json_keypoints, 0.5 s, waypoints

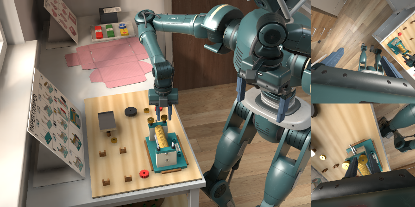R 314 -257 131, 0 1 -100, -75 66 0, 32. L 405 217 478, 0 0 -100, 0 -100 0, 110. Base. Camera 1103 657 1065, -51 -63 -58, -75 66 -4
{"right": {"points": [313.2, -257.8, 250.7, 333.4, -273.9, 130.6, 294.0, -239.6, 130.7]}, "left": {"points": [404.8, 217.6, 597.7, 404.8, 152.5, 477.7, 404.7, 282.5, 477.6]}, "base": [0.0, 0.0, 0.000]}

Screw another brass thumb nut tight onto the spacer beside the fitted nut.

{"right": {"points": [313.5, -258.2, 250.7, 324.9, -268.8, 130.6, 303.3, -245.2, 130.8]}, "left": {"points": [404.9, 217.6, 597.8, 404.9, 152.5, 477.8, 404.8, 282.5, 477.7]}, "base": [-0.2, -0.1, 0.000]}
